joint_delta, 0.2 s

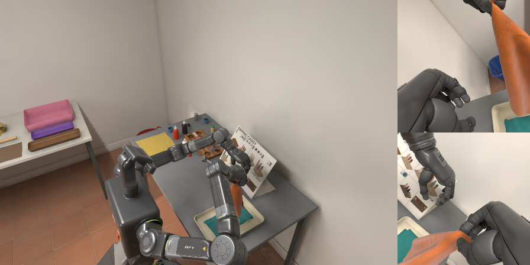R joints 132 49 -92 114 85 -78 58, 459 -154 397, 17 3 -98, 97 17 17, 0, tips 16 47 121, 21 58 125, 4 54 123, -13 52 121, -27 54 109. L joints 86 11 -47 68 83 -77 -21, 575 -49 315, 7 -22 -97, -31 92 -23, 24, tips 15 -28 124, 21 -66 125, 4 -66 126, -13 -67 122, -28 -69 109. Torso joints 267. Base. Camera -76 -811 1281, 38 72 -58, 87 -49 -2

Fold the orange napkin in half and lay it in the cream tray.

Rt500505498i499490496m500499500r500500500l500500500 L500500500500500500500504t500503500i500497500m500497500r500497500l500497500 B500500500
